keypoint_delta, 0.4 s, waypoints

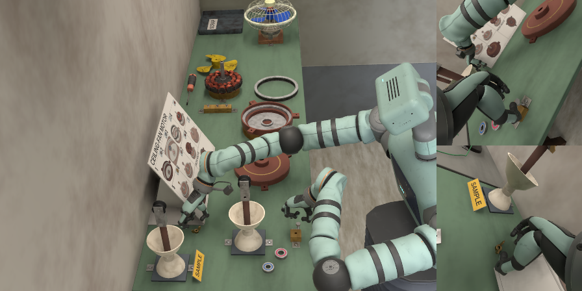R -166 1193 1210, 3 100 -5, -85 0 -53, 25, tips 13 14 90, 13 65 92, 5 37 62. L 141 1168 1180, 1 100 -1, 92 -1 -40, 13, tips 14 -21 90, 14 -58 92, 5 -36 63. Base. Camera 1224, -5 60 80, 100 8 0

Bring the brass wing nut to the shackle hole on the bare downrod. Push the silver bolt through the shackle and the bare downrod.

R500524498503500503495499498t500500500i500500501m500500499 L501521498501500501502500503t500499499i499500499m500500500 B500500500
